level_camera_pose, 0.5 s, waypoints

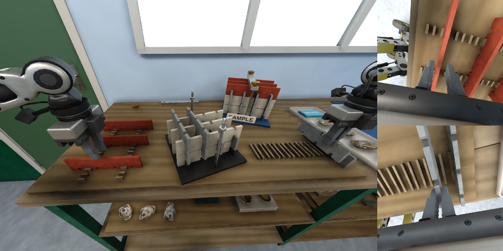R 458 277 302, 0 100 -1, 100 0 5, 7. L -261 270 252, 0 100 0, -5 0 100, 24. Base. Head 10 36. Camera 1212, 0 58 81, 100 0 0
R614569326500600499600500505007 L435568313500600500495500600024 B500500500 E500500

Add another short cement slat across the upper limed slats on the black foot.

R582547328499600499599501512000
